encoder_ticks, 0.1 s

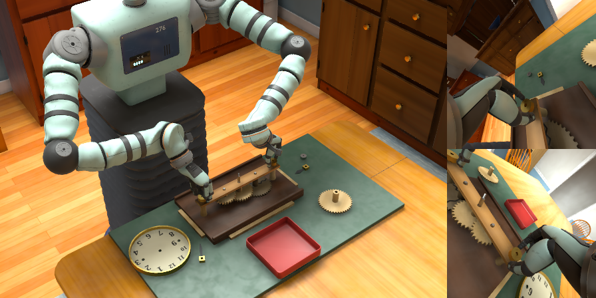R joints 56 42 -77 117 48 -88 105, 414 -62 104, -1 1 -100, 97 25 -1, 19, tips 13 18 104, 13 61 106, 5 37 62. L joints 71 39 -86 93 128 -135 -125, 414 196 103, 0 -1 -100, 41 -91 1, 19, tips 12 -18 105, 13 -62 105, 5 -37 62. Torso joints 286. Base. Camera 1453 -682 1264, -64 43 -63, 58 81 -3
2689,2527,1168,3383,2591,1048,3245,19,13,18,104,13,61,106,5,37,62,2860,2495,1071,3102,3499,507,628,19,12,-18,105,13,-62,105,5,-37,62,286,0,0,2048

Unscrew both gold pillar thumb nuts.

2643,2415,1223,3342,2699,700,3602,19,14,17,104,13,61,106,5,37,62,2810,2514,1101,3209,3350,441,469,19,12,-18,105,13,-61,105,5,-37,62,287,0,0,2048
